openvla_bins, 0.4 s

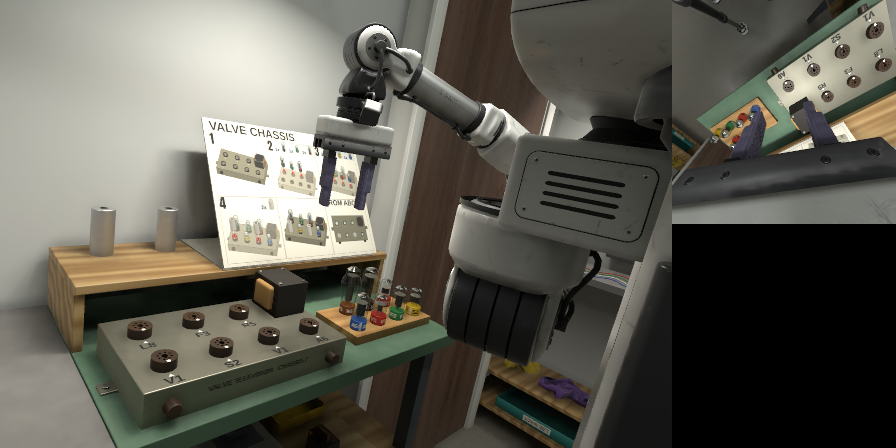R 11 -38 668, -17 97 19, -91 -8 -40, 50. Base. Camera 385, 16 -97 -20

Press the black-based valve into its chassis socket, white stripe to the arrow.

147 156 199 120 177 137 116 128 128 128
